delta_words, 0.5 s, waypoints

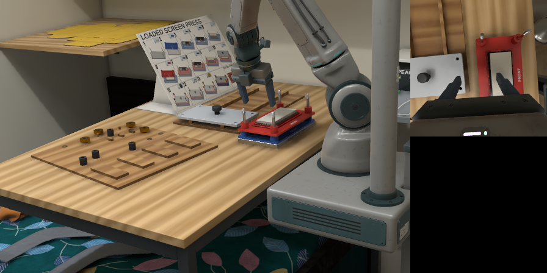R 121 527 1817, 18 95 24, 81 -1 -59, 82. Base. Camera 1461, -2 33 94, 100 7 0

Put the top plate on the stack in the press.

R left 125 up 4 away 102 tipnear 14 tipleft 10 close 36 B500500500
